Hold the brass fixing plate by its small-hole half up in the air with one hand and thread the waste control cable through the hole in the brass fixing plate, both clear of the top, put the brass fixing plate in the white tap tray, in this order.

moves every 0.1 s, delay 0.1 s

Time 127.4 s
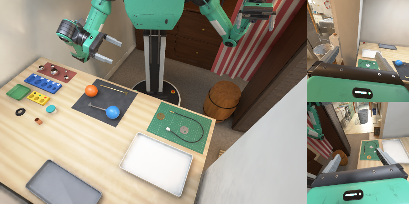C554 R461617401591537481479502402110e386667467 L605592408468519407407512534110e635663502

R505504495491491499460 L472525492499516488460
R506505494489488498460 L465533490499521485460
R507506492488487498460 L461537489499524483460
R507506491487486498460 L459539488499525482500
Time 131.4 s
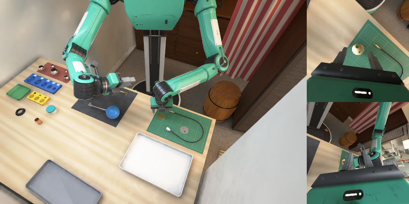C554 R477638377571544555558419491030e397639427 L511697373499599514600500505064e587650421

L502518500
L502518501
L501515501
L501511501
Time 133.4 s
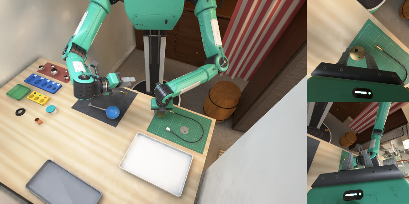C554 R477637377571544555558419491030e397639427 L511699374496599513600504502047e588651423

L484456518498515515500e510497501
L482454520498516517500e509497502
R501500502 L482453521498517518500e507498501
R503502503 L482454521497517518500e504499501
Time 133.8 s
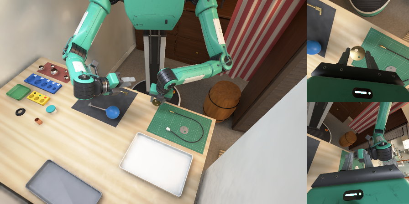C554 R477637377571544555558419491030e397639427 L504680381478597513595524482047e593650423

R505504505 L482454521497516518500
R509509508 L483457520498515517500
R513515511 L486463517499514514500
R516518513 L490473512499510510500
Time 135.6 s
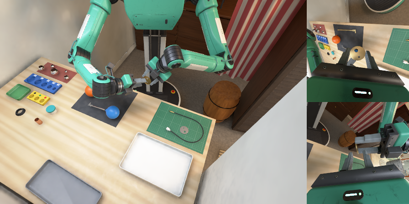C554 R490650387573544553557419489030e399649433 L493653393450584520569553451047e594649423

R509505508
R506503506
R503500503
hold
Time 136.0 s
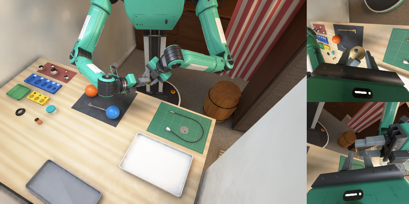C554 R493652390573544552557419488030e399651435 L494653393450584520569553451047e594649423

R501499501500500500470
hold
hold
hold
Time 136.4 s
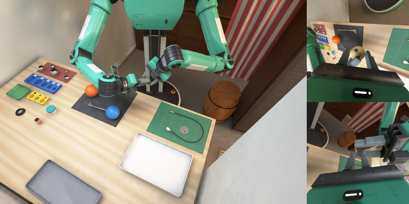C554 R494652390573544552557419488007e400651435 L493653393450584520569553451047e594649423

hold
hold
L500500501500500500517
hold
hold
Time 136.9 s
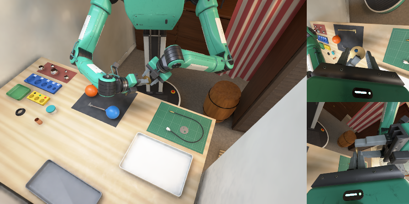C554 R494652390573544552557419488003e400651435 L494653393449584521568554451061e594649423

hold
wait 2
L501498501
L503495500
L506490499
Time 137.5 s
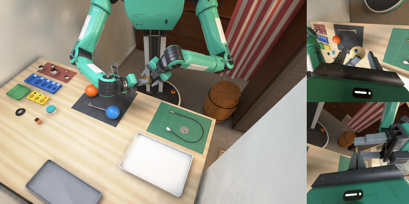C554 R494652390573544552557419488003e399651435 L494653393449584521568554451064e594649423

L510485498
L515486495502497499500e505495498
L521492492505493498500
L527503491509488496500
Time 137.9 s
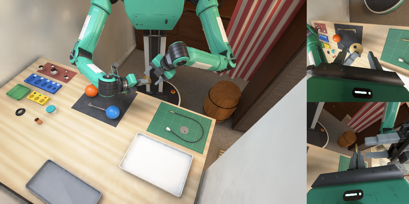C554 R494652390573544552557419488003e399651435 L499648391449584521570554454064e596646422

R500499501 L532514489513483495500
R500498500501501500500 L535523488516479494500
R501497499503503500500 L537527486517477494500
R501496497506507501500 L537529486517477493460
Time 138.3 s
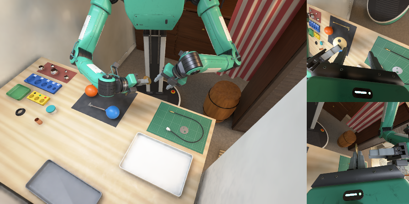C554 R494652390574543552557419487003e399651435 L513655385450583524583554486064e604647426

R501494494509512501500 L537530487517477493500e515507515
R501491490512516501500 L536529486517476493500
R501490488515519501500 L536529486517476493500
R502490486516520501500 L536529486517476493500
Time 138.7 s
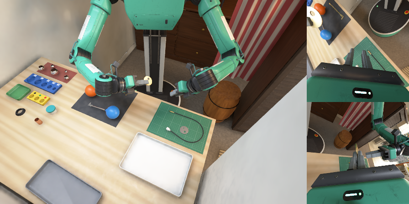C554 R494649386582538543554424464003e398652437 L529668379449581528585544530024e612650433

R502490486516520501500 L537530486517477493500
R501489486516521501500 L537529486517477493500
R500490486516521501500 L536529486517476493500
R500490486516521501500 L533527487516477494500
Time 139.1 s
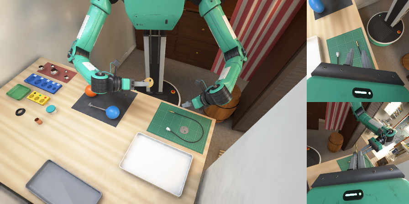C554 R495645380592531524539438432003e394653440 L545681372447579531571522567024e617650437

R501490486516520501500 L530524489514481494500
R500491486516520502500 L524518491511485495500
R499491485516521502500 L515512494507490497500
R499491486516521501500 L508506498504494498500
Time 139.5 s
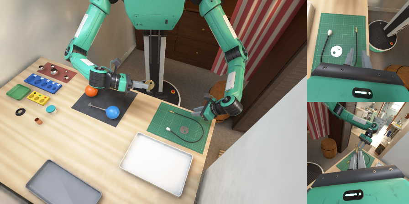C554 R495642373595531503516458411003e389652443 L557691367444577531551502586024e618650438

R499491486516521501500
R499491486516520501500 L500499501
R498491486517520501500
R498492486517521501500
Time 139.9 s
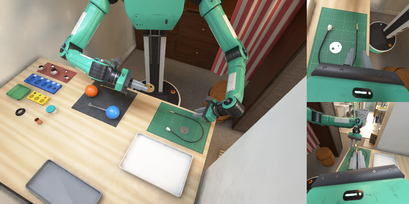C554 R495638366592534481487481403003e385648443 L558692367444577531548500587024e619650439

R498492486516521502500
R498492487516521502500
R498493487517521502500
R498493488517521501500
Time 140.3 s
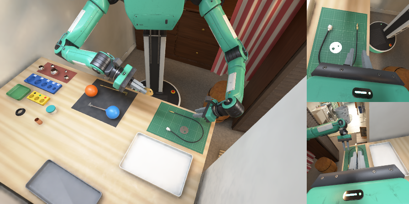C554 R494636360582543463458504409003e382641439 L558692367444577531549500587024e619650438

R498493488517521501500
R497492488516520501500
R497493488516520502500
R497494489516520502500
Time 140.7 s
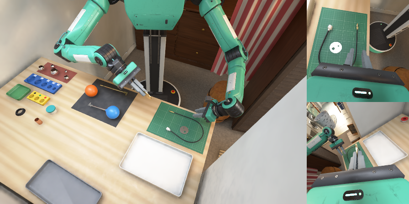C554 R493633354568555452433523430003e385637433 L558692367444577531549500587024e619650438

R497494491514518501500
R497495494511514501500
R498496497507509501500
R499497499504505501500
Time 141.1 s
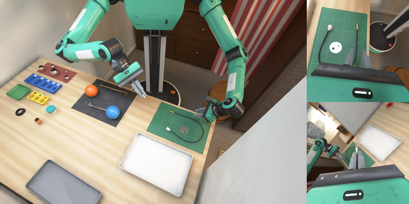C554 R492631350555566449418533453003e391633427 L558692367444577531549500587024e619650438

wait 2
R499499501
hold
L499501501
L499505501
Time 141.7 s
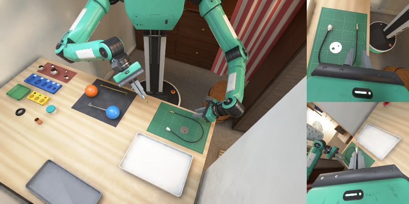C554 R492631349553568449416533456003e392631426 L558692367444577531549500587024e619650439

L499512502
L499520502e491508501
L500523502
L499521501
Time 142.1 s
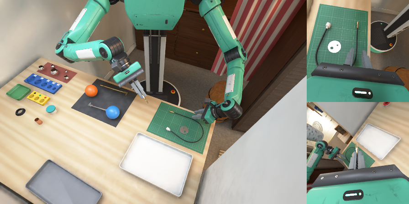C554 R492631349553567449416533456003e392631426 L558698367444577531549500587024e617652439

L499516501
L499512501
L500508501
L500505501500499500500
